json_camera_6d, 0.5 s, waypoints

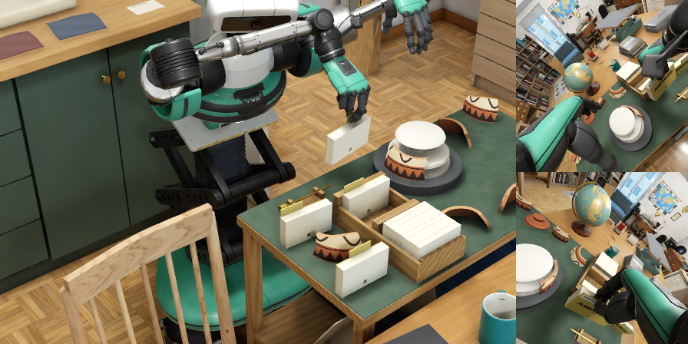R 215 -131 1949, 2 82 58, 63 44 -64, 0, tips 14 39 124, 23 51 126, 6 53 125, -10 42 56, -22 42 51. L 336 -314 2034, 2 82 57, -46 -50 73, 96, tips 15 12 123, 21 -106 124, 4 -106 125, -13 -107 122, -28 -104 102. Base. Camera 1235, -2 -82 -57
{"right": {"position": [0.215, -0.131, 1.949], "rotation": [0.776, -0.375, 0.506, 0.630, 0.440, -0.640], "gripper": 0.000, "thumb": [0.014, 0.039, 0.124], "index": [0.023, 0.051, 0.126], "middle": [0.006, 0.053, 0.125], "ring": [-0.010, 0.042, 0.056], "little": [-0.022, 0.042, 0.051]}, "left": {"position": [0.336, -0.314, 2.034], "rotation": [-0.887, 0.277, -0.371, -0.462, -0.503, 0.730], "gripper": 0.096, "thumb": [0.015, 0.012, 0.123], "index": [0.021, -0.106, 0.124], "middle": [0.004, -0.106, 0.125], "ring": [-0.013, -0.107, 0.122], "little": [-0.028, -0.104, 0.102]}, "base": [0.000, 0.000, 0.000]}

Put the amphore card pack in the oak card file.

{"right": {"position": [0.277, -0.065, 1.872], "rotation": [0.844, -0.284, 0.456, 0.537, 0.449, -0.714], "gripper": 0.000, "thumb": [0.017, 0.055, 0.118], "index": [0.021, 0.042, 0.122], "middle": [0.005, 0.045, 0.121], "ring": [-0.010, 0.042, 0.056], "little": [-0.021, 0.042, 0.051]}, "left": {"position": [0.336, -0.314, 2.034], "rotation": [-0.887, 0.277, -0.371, -0.462, -0.503, 0.730], "gripper": 0.096, "thumb": [0.015, 0.012, 0.123], "index": [0.021, -0.106, 0.124], "middle": [0.004, -0.106, 0.125], "ring": [-0.013, -0.107, 0.122], "little": [-0.028, -0.104, 0.102]}, "base": [0.000, 0.000, 0.000]}
